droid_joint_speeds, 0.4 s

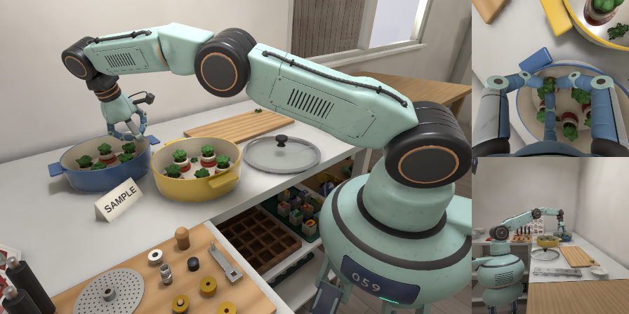R joints 75 59 33 -9 87 -86, 85 -677 88, -33 -5 -94, 92 19 -34, 24, tips 0 -21 132, 16 9 132, -17 9 133. Torso joints 154. Base. Camera 481 -28 395, -71 -52 -48, -57 82 -4

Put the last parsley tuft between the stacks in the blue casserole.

[-0.05, 0.11, -0.22, -0.01, 0.12, -0.05, 0.94, 0.000, 0.000, 0.000, 0.000, 0.000, 0.000, 0.000, 0.000, 0.000, 0.000, 0.000, 0.000, 0.000]
